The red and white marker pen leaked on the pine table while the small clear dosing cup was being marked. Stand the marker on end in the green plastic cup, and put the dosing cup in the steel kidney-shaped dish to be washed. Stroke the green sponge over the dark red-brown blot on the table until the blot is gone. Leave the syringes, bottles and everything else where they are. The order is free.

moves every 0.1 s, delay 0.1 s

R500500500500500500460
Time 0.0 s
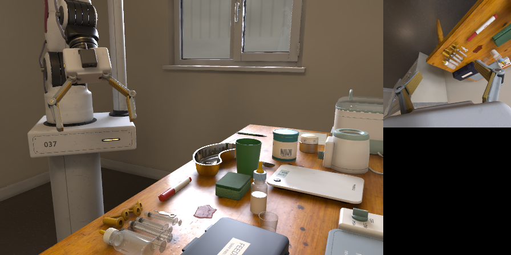C513 R449536411526587457590495544144

R503501502502501500460
R508504505504503499460
R515507510508507499500
R522511514510510499460
R527512517512512499460
R530514520513513500460
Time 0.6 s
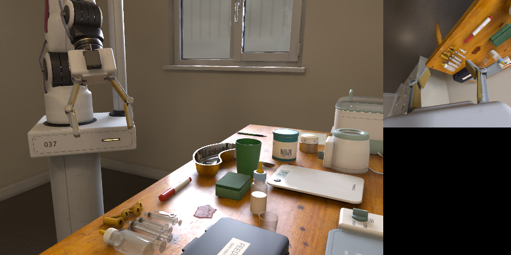C513 R453537413524589461592492539104

R532515521513515501460
R534516522512516503460
R535516523511517504472
R536517523509518505500
R536517523507519506500
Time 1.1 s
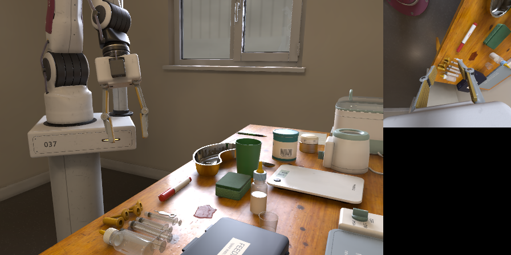C513 R465543421515595472598490519064

R536517523505519507500
R537517523502520507500
R538518524499520507500
R539518524496521508500
R539519524493522507500
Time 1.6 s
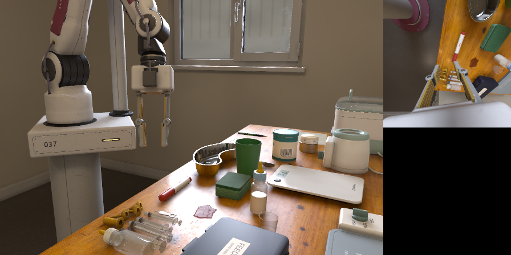C513 R478549430499597476600499493040

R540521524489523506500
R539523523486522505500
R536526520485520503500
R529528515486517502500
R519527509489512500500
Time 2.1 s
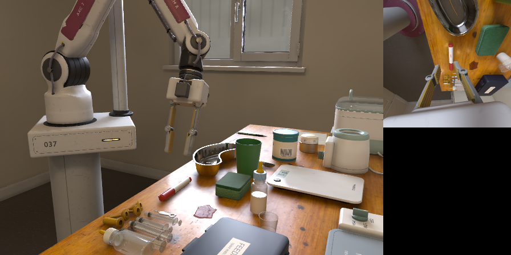C513 R493557440483592465593504464040

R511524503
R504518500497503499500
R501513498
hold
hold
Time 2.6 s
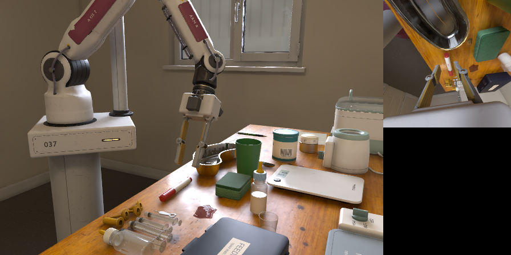C513 R498566442478588458589500454040

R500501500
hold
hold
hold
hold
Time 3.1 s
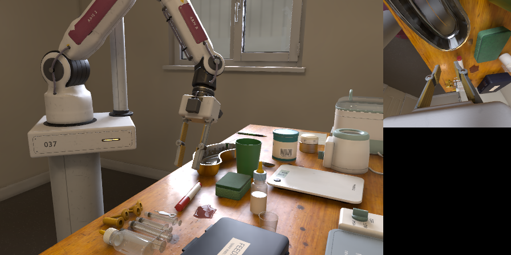C513 R498567441479588458589500454040

R501500499
R503501495500499500500
R507501489500496500500
R514503479500493500500
R519504471500490500500
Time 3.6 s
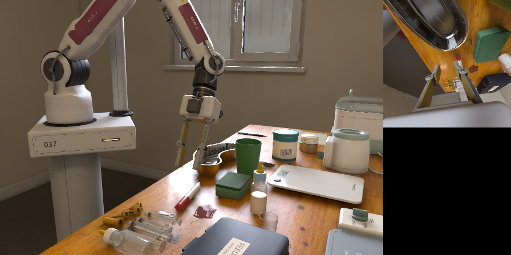C513 R499567440479588458589500455040

R518510471500491500500
R513516477500493500500
R506520485
R501522491
R500518495499499499500
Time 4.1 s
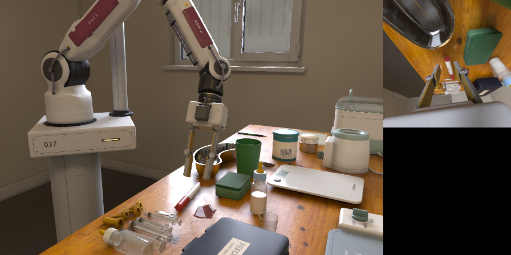C513 R504571431483589457593501464040

R499513497
hold
R500504499
hold
R500501500500500500472
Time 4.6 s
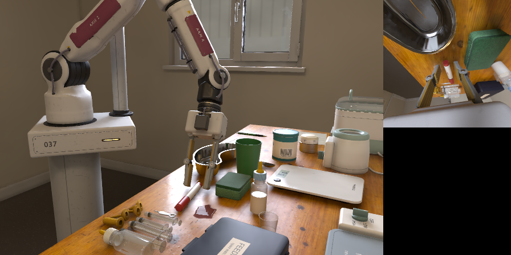C513 R504576430484588456594500465040

hold
hold
hold
hold
hold
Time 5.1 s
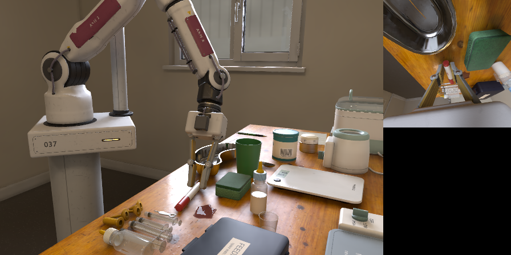C513 R504576430484588456594500465016

hold
R500500500500500500494
hold
hold
R500493500
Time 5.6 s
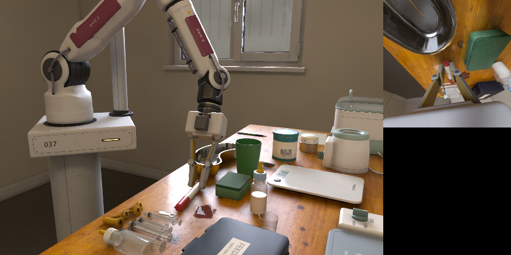C513 R504576430484588456594500465016

R501485500
R504471503
R509462506
R513463509
R514472509
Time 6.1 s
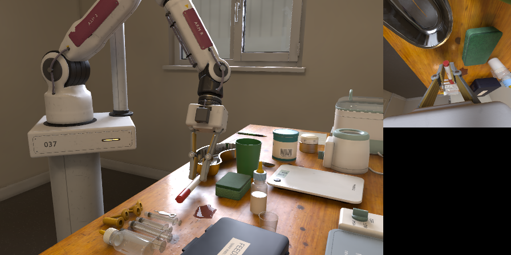C513 R505570430484588456594499465016

R510484507
hold
hold
hold
hold
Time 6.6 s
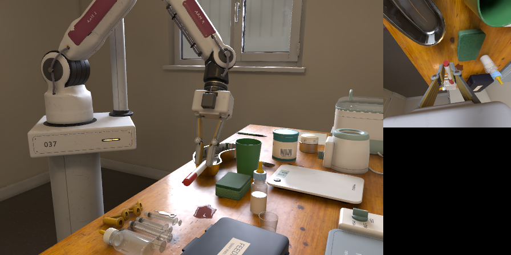C513 R509562433484588456594500465016

R502494501500500498500
R504486501499502494500
R507470503499504488500
R511456505498507481500
R514441507499510474500
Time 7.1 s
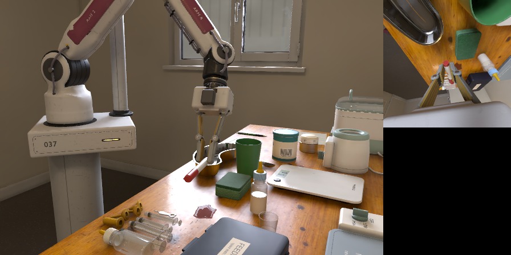C513 R510559433487589456593495464016

R518433509500512468500
R522428511502514464500
R525427513504516460500
R530432516508518458500
R535440519512520456500
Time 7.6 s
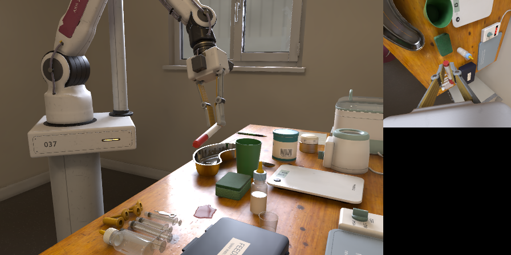C513 R517535437517588456577460450016

R538457521517520459500
R540473523521520462500
R536487521523517468500
R531495518523515474500
R526499515522513478500
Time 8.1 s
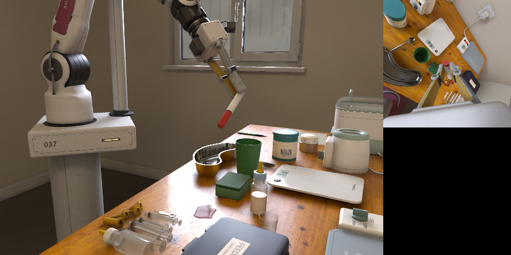C513 R530518445551579465533444424016

R523502513522512481500
R521503513522511483500
R520503512522511484500
R520503512523511485500
R519503511524510486500
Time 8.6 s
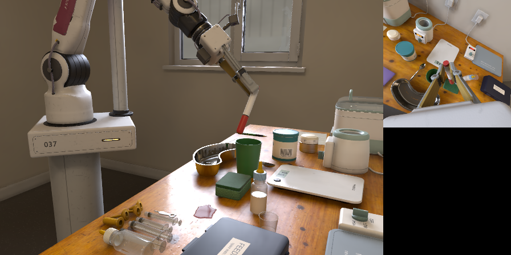C513 R540518450566572478507465407016

R517503510523509488500
R514503509521508490500
R510503507517506492500
R507502505512504495500
R504501503507503496500
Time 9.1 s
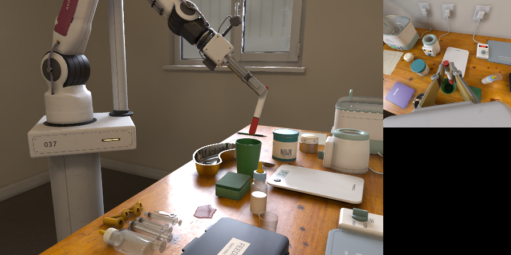C513 R546520454574566489491493401016

R503500502504502498500
R501500501502501499500
R501500500
hold
hold
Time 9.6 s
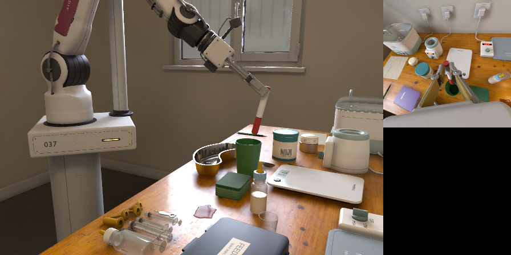C513 R547520455576564491489500401016

R500500500
hold
R499502500
R498506500
R496514499
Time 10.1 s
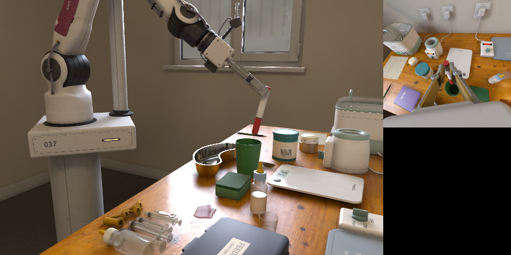C513 R547520455576564491489500401016

R494524499
R492535499
R491543500
R490547501
R490547501
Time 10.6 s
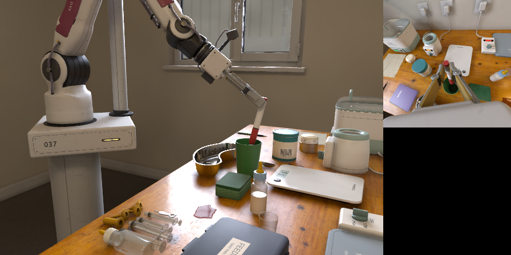C513 R545529455576564492489500401016

R490543501
R492537500
R493529500
R495522500
R496515500
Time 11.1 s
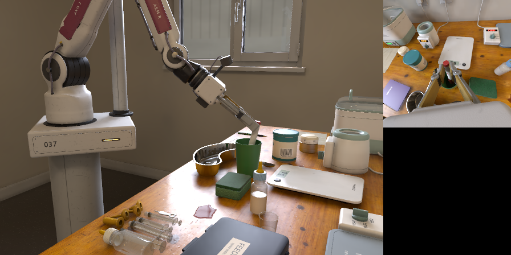C513 R542545455576564492489500401016

hold
R499504500
hold
hold
hold
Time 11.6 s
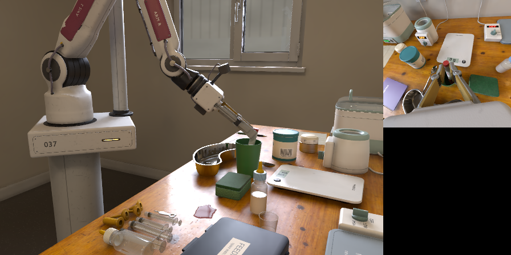C513 R541549455576564492489500401016

R500500500500500500518
hold
hold
hold
hold
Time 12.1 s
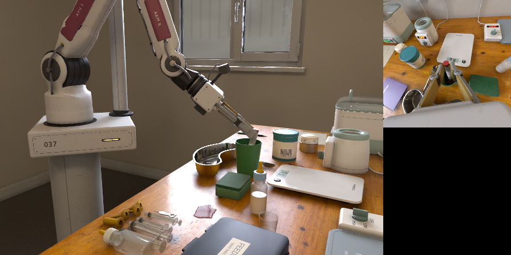C513 R541549455576564492489500401029

hold
hold
hold
R497495501
R492489501
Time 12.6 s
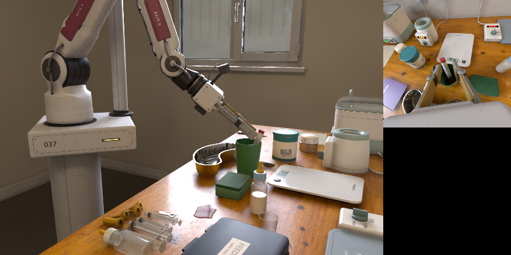C513 R541549455576564492489500401034

R482479502500501500500
R473473501500502501500
R464479499501504503500
R459491494502507506500
R453510486503511508500
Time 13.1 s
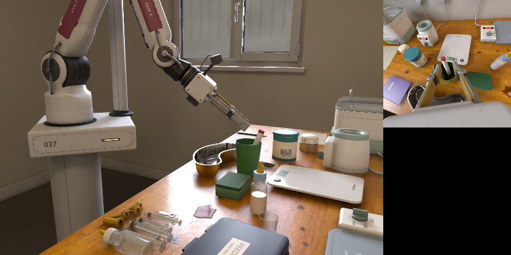C513 R534542455576565490487500401034

R451524478503515510540
R454535470503517511540
R463538463503518511540
R484537456502517509540
R504534453501515506540
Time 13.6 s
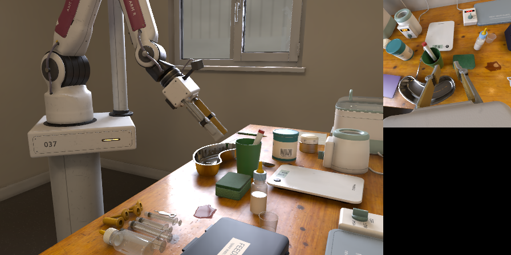C513 R517550447565574480470501405052

R519531457500512503540
R523530465499508501500
R520527476499505500500
R515522485
R510516492
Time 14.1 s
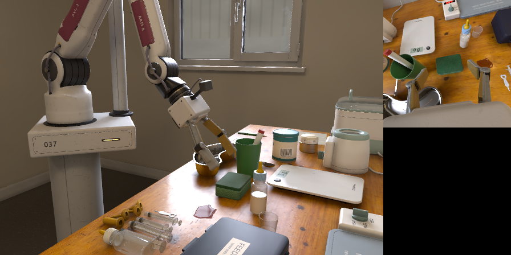C513 R521562432557577472456500410114

R506511496
hold
hold
hold
hold
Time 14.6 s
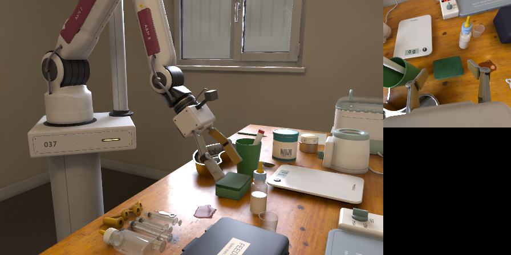C513 R524567430557577471455500411114

R501504500
R503509499500501500500
R505515497
R506520496
R506520496
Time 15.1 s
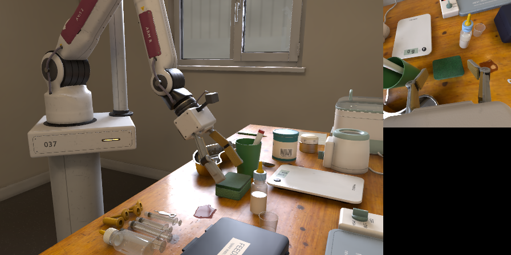C513 R524569429557577471454500411114

R504518498
R503511499
hold
hold
R500501500500501500469
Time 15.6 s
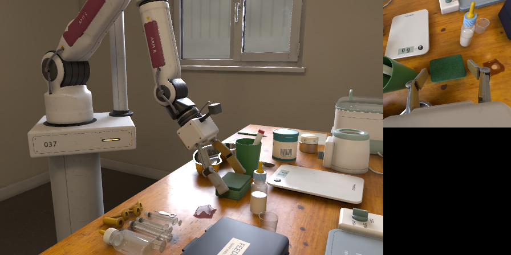C513 R526574428557577470454500411114

hold
hold
R500500500500500500500
hold
hold
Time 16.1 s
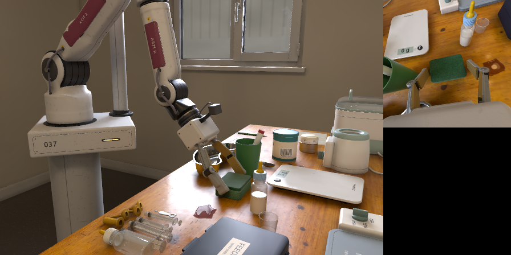C513 R526575428557577470453500412103

hold
hold
hold
hold
R500494499
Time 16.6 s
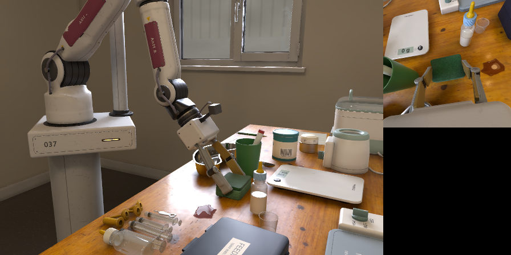C513 R526575428557577470453500411084

R498488498
R489483494500502500500
R477483489500505500500
R461488482500508500500
R450493476500510500500
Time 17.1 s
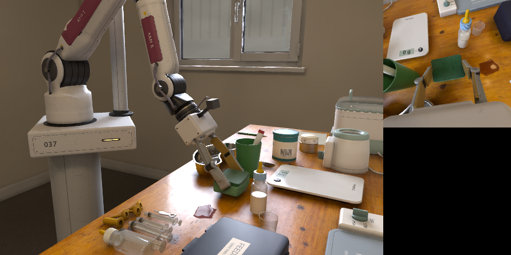C513 R524571427556577469452500412084

R443498473500512500500
R442500472500512500500
R449505476500511500500
R459509481500508500500
R473514488500506500500
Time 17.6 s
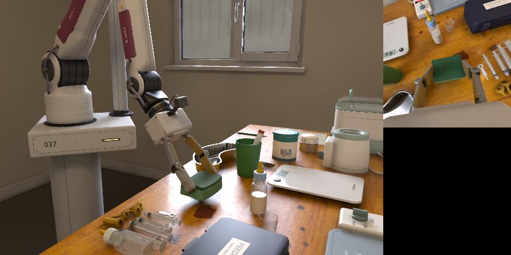C513 R504569417552577462440501420084

R484516493
R493515496
R497512498
hold
hold
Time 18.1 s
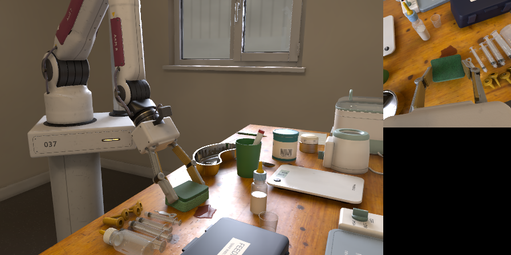C513 R497574414550576459436501423084

R500503500500500501500
hold
hold
hold
R504501498
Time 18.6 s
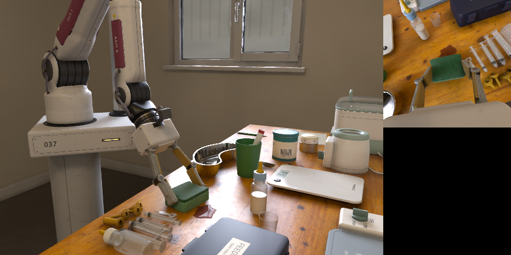C513 R497575414550577459436500423084

R508501494
R516501487
R523501480
R529501475
R532501473
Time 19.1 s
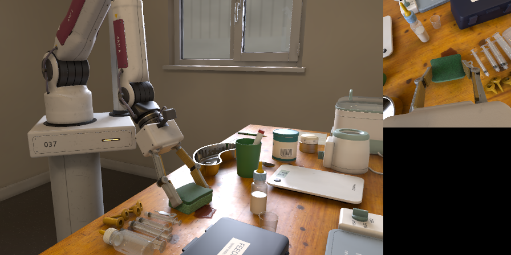C513 R500575411549577459436500423084

R533501473
R532501474
R527501478
R520501483
R509500492
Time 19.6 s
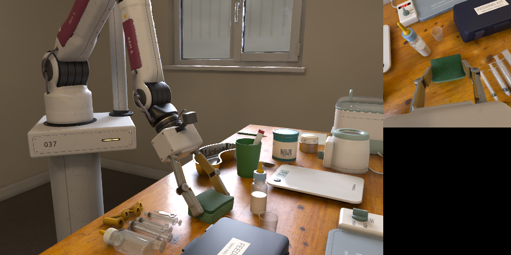C513 R512575401549577459436500423084

R499500501
R488501511
R479501519
R473501524
R469501527
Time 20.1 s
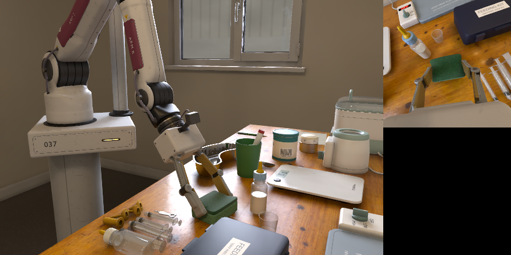C513 R512575401550577459436500423084

R468502528
R469502527
R473501523
R479501518
R487501512
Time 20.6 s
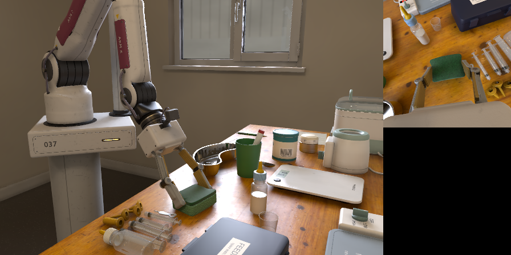C513 R500575411550576459436500423084

hold
hold
hold
hold
R500495502
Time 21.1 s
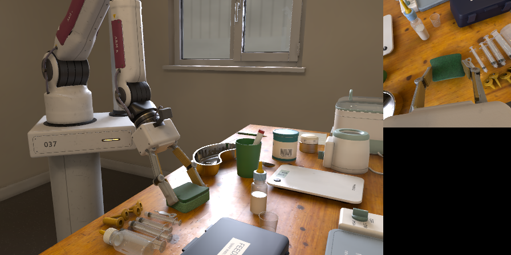C513 R497575413550576459436500423084

R502489502
R510484506500498500500
R522482511500496500500
R537485518500492500500
R549490523500490500500
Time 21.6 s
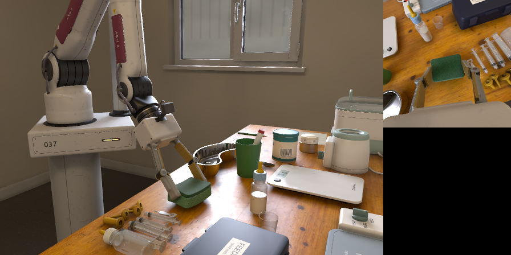C513 R499571415550577460437500422084

R556495527500488500500
R558498528500488500500
R551502525500489500500
R542506521500491500500
R528511514
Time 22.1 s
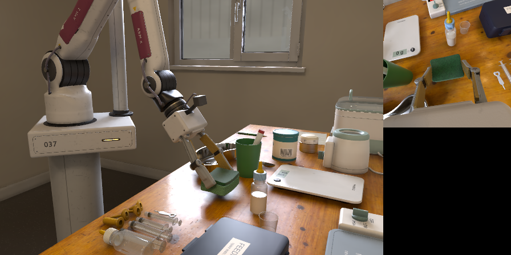C513 R519569425555577467449500414084

R517514509500496499500
R508514504
R504511501
hold
hold
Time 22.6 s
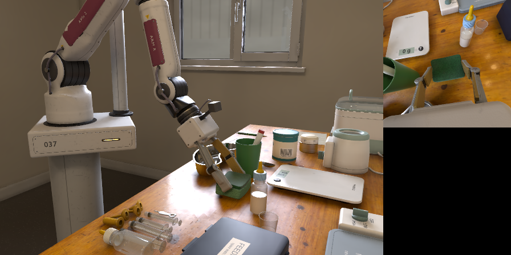C513 R526574428557577470453500411084

R500501500
hold
hold
R500501500500500500527
hold
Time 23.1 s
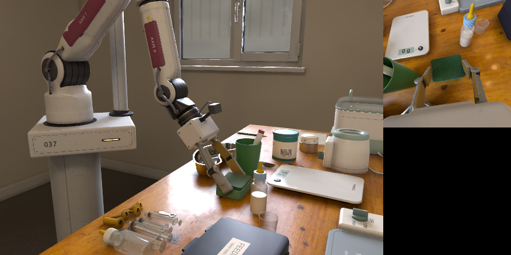C513 R526574428557576470454500411084

hold
R500500500
hold
hold
hold
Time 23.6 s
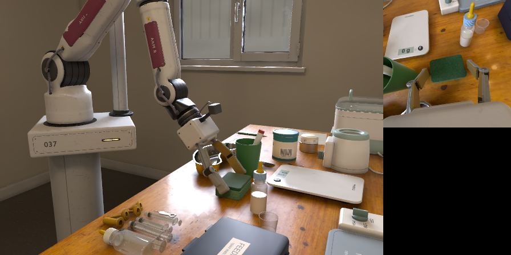C513 R526574428557576470454500411111

hold
R499494500
R498487500500500500460
R495474497501500500460
R492465492501499499460
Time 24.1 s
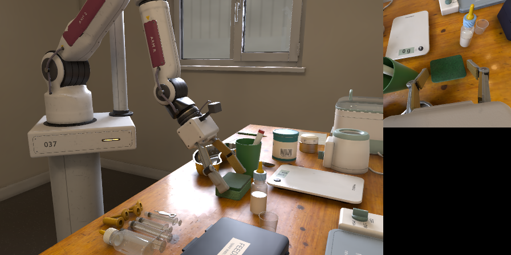C513 R526573428557576470454500411111

R488466481502498497500
R484474470503497496460
R484484461504496495480
R485490455505495495500
R487493453505495495500
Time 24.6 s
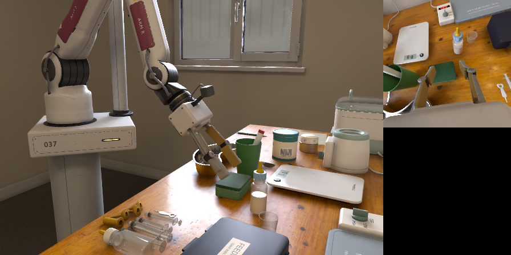C513 R522562421561575474456504410068

R489495452504494495500
R491495451503493496500
R495495451502491497500
R502496454500489499500
R508496457499487500500
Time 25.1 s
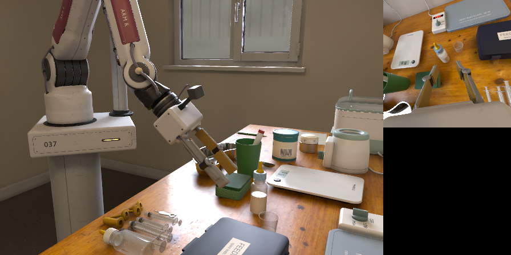C513 R518560402567572483464511407052

R517498461497484502500
R528498464495482504500
R535502469493481506500
R537508476492483506500
R533513482493487505500
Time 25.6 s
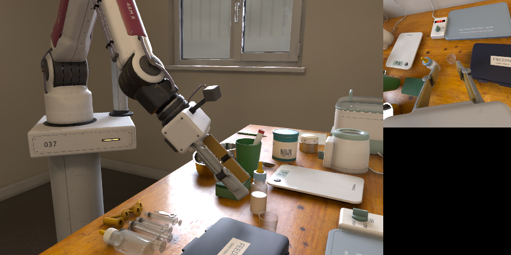C513 R526559387567574494484507402052

R524517489495492503500
R517516494497496502500
R510513498
R506509499
hold
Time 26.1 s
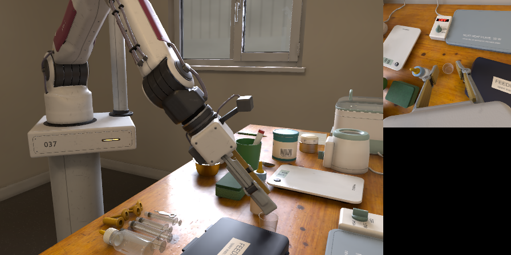C513 R536564383564577498496501400052

hold
R500501500
hold
hold
R501504500
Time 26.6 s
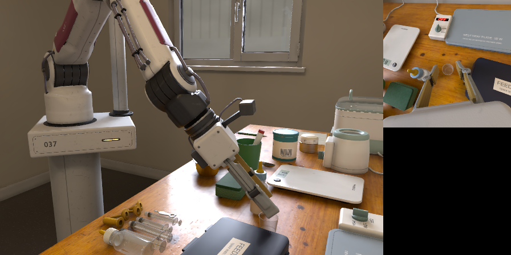C513 R536565383564577497495500400052

R503508499
R505515499
R506519499
R506520500
R506517500
